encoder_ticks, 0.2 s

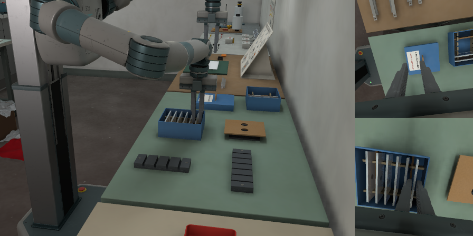R joints 79 33 -92 109 -102 85 -12, 552 -124 54, 0 0 -100, 100 -1 0, 13. L joints 120 44 -120 110 -72 75 -31, 566 249 238, 0 -1 -100, 100 0 0, 30. Torso joints 708. Base. Camera 665 -1353 557, -14 92 -38, 99 16 2
2947,2419,997,3289,892,3019,1908,13,3411,2545,687,3302,1224,2905,1693,30,708,0,0,2048

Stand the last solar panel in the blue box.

2950,2420,999,3290,895,3021,1909,19,3411,2545,687,3302,1224,2905,1693,30,708,0,0,2048
